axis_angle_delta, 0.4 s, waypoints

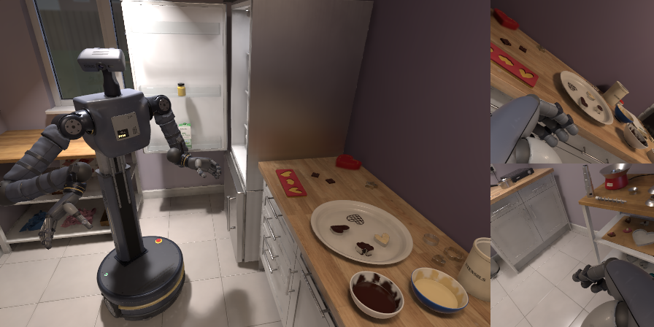R 492 -447 153, 76 -10 -64, -21 -97 -9, 96, tips 15 -12 123, 21 106 124, 4 106 125, -13 107 122, -28 104 102. L 567 108 167, 90 -38 -21, -39 -92 0, 47, tips 15 -16 124, 21 -77 125, 4 -78 125, -13 -78 122, -28 -81 109. Base. Camera 1338 -644 764, -55 70 -45, 78 62 2

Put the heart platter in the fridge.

right position: 0.2 0.0 -0.1; rotation: -0.15 0.93 -0.33 0.1; thumb: 0.0 0.0 0.0; index: 0.0 0.0 0.0; middle: 0.0 0.0 0.0; ring: 0.0 0.0 0.0
left position: 0.2 0.0 -0.1; rotation: 0.03 0.98 -0.20 0.1; gripper: 4.8; thumb: 0.0 0.0 0.0; little: 0.0 0.0 0.0
base: 4.5 0.1 2.2
